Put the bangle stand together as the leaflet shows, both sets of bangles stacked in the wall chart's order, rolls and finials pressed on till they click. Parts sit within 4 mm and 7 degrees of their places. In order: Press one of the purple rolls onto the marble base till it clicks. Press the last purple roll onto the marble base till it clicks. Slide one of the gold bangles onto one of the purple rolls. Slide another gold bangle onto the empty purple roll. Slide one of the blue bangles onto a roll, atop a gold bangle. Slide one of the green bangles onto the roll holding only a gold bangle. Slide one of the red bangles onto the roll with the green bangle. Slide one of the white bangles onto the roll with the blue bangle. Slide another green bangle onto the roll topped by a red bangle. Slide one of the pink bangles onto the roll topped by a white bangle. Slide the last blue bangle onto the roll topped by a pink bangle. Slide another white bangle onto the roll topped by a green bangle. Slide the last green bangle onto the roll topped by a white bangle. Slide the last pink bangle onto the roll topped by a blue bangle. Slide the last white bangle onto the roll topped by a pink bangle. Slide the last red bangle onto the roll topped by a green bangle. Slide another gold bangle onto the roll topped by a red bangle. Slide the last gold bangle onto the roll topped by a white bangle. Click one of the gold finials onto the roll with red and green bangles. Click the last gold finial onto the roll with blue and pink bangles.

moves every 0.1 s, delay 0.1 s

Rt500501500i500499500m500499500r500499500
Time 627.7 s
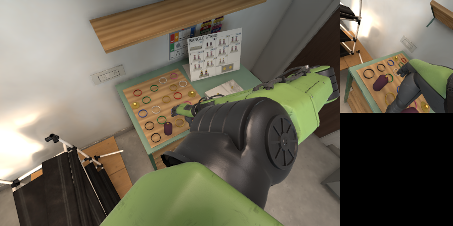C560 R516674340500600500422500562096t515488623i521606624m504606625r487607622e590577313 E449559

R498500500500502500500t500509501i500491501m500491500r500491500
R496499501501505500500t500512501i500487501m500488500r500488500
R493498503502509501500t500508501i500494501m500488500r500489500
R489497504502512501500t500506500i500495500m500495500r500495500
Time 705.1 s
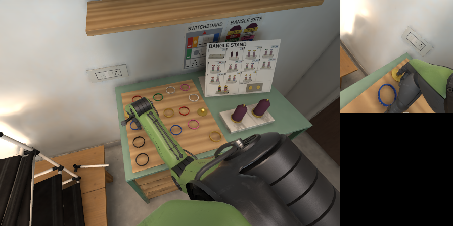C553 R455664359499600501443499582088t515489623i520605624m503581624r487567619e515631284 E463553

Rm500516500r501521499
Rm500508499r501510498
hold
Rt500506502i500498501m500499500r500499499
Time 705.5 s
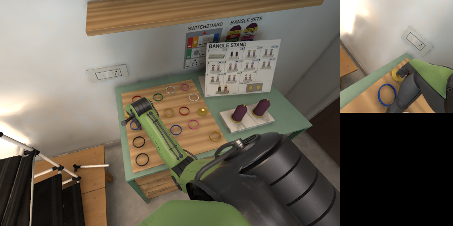C553 R455664359499600501443499582096t515488623i521604625m504606625r488604622e515631284 E463553

R500503500t500515501i500489501m500489500r500488500
R500507499t500515501i500489501m500488500r500488500
R500509499i500490500m500489500r500489500
R499508499t500499500i500501500m500499500r500496500
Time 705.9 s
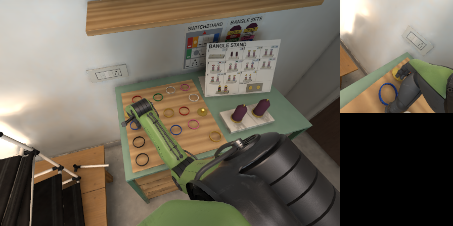C553 R455666359499600501443499582076t515503625i521593626m504595625r488594622e515631284 E463553

R500508499t500506500i500497500m500497500r500497500
R500509499t500502500i500498500m500495500
R500509500i500498500m500495500
R500509500t500501500i500496500m500495500r500497500
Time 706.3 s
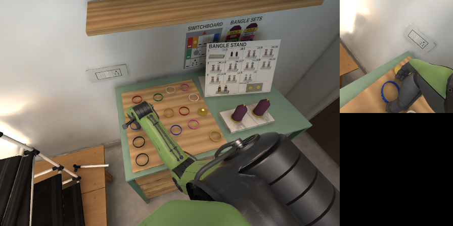C553 R455669359499600501443499582068t515506625i521590626m504590625r488589622e516632283 E463553

R500509500t500510500i500491500m500488500r500489500
R500508499r500489500
R500505499t500502500i501492500m500495500r500495500
R500505500t500498500i501497500r500498500
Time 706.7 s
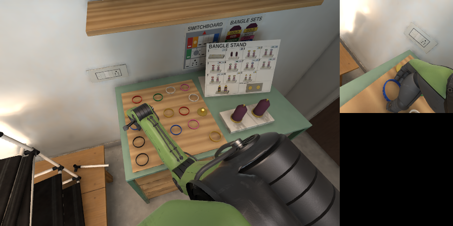C553 R455672359499600501443499582056t514510625i521582626m504579626r488579622e516632283 E463553

Rt501500500i500500499m500499500r500496500
Rt501505499i500499499m500498499
R501504499t501508500i499498500
R501500499t501509500i500496500m500498500r500498500
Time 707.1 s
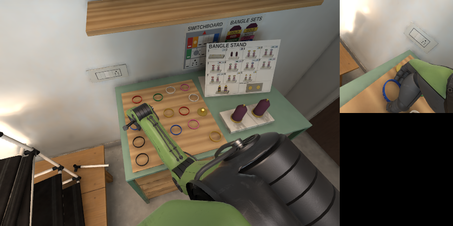C553 R455672359499600500443499582056t514509624i521580625m504579625r488575622e515632283 E463553

R501494500i500495500m500497500r500498500
R502483501501500500500m500496500
R505474502502500500500i500494499r500499500
R519474507507502501500t500508499
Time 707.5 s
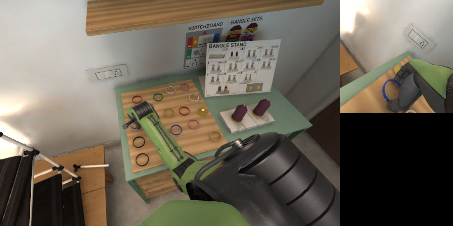C553 R456667359499600501443499582054t515510625i521580626m504578626r488573622e516632283 E463553

R535479513512505503500
R545487516515506504500
R549495518517505504500
R550499518516503503500
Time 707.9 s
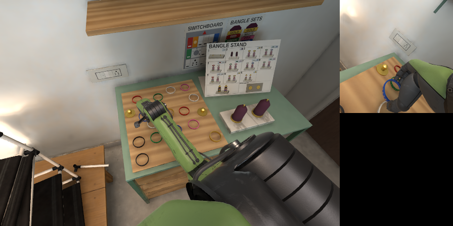C553 R471660366496598520449481584053t514510624i521580625m504578626r488573622e529634282 E463553

R551500518515502503500
R551500519514501503500
R551500519512499503500
R551499519510497503500
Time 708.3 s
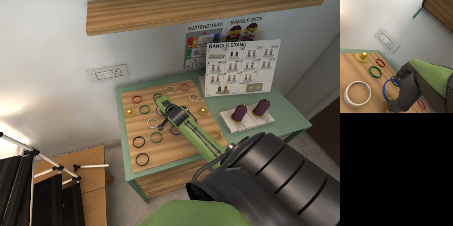C553 R492659374492591540452461579053t514510624i521580625m504578626r488573622e555631281 E463553

R551497520509496502500
R551496521507495501500
R550495521505494501500
R549493520503493500500
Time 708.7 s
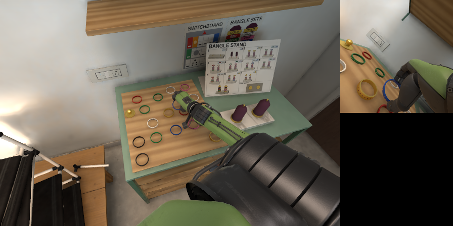C553 R514658383486585550448451570053t514510624i521580625m504578626r488573622e579617287 E463553

R549492519501493500500
R550492517500492499500
R551492515498492498500
R552491512496493498500
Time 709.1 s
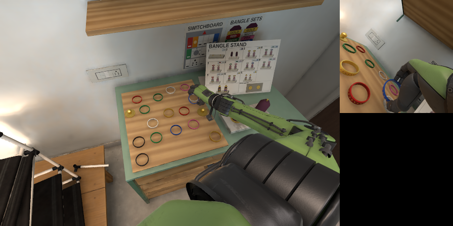C553 R536655391481585549440450563053t514510624i521579625m504578626r488573622e594598295 E463553

R552491509495493498500
R552490506494493497500
R552487503493494497500
R551485501492494496500
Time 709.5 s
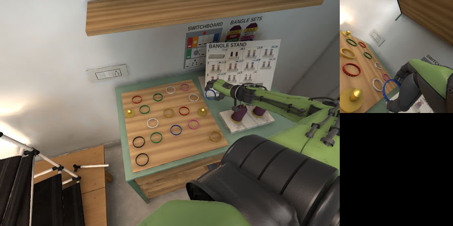C553 R559650394479589540432457560053t514510624i521579625m504578626r488573622e599581302 E463553

R550483499492495496500
R549481497491495496500
R548480494490496495500
R547479491490497495500
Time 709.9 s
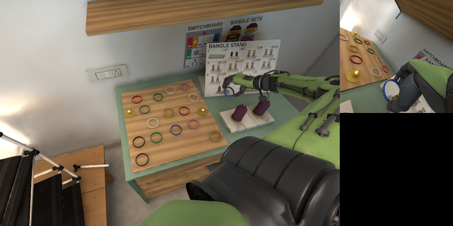C553 R581643393481594527426468559053t514510624i521579625m504578626r488573622e600568307 E463553

R547478489490498494500
R546480486490499494500
R545483482490500493500
R545490478491502493500
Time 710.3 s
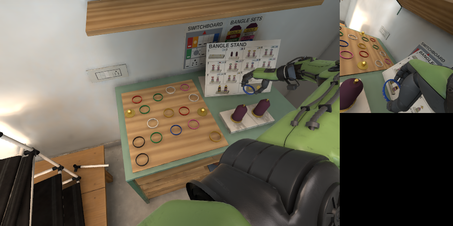C553 R601634387489599513422483560053t514510624i521579625m504578626r488573622e598560311 E463553

R544498475491504493500
R534511478493508494500
R522521485495511496500
R511523492498511498500
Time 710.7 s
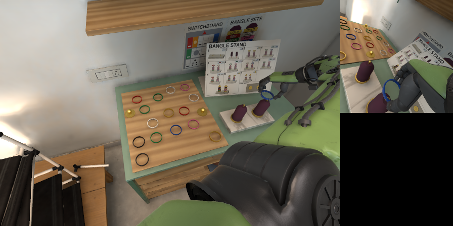C553 R618635378498600502427497568053t514510624i521579625m504578626r488573622e599560311 E463553

R504518497499508499500
R500509500500505500500
hold
hold
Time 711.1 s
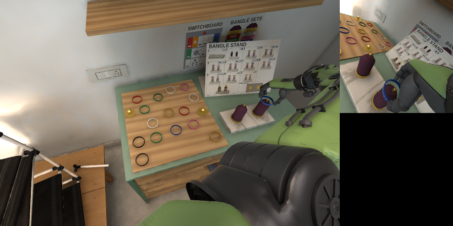C553 R620642376499600500434499575053t514510624i521579625m504578626r488573622e600562308 E463553

R500504501500502499500
R500508501500505499500
R500510500500506500500
R500509500500506500500
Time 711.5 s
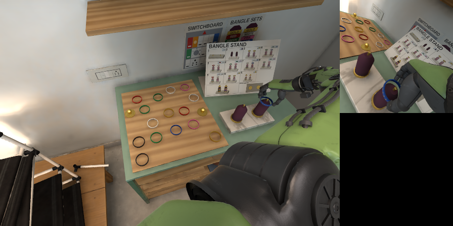C553 R620644376500600500438499578053t514510624i521579625m504578626r488573622e600562308 E463553

R500509500500506500500
R500509500501506500500
R500509500501506500500
R500510500500507500500
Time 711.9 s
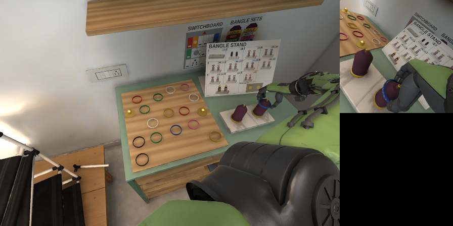C553 R620648376499600501445499584053t514510624i521579625m504578626r488573622e601564307 E463553

R500513500500509500500
R500517500500512500500
R500519500500515500500
R500519500500517500500
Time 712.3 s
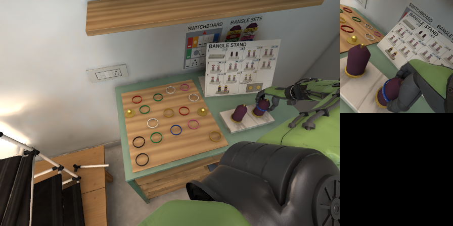C553 R620654376499600501459499591053t514510624i521579625m504578626r488573622e602565305 E463553

R501517500500517500500
R501514500500515499500
R500510500500511499500
R500506500500508500500t500506500i499497500m501497499
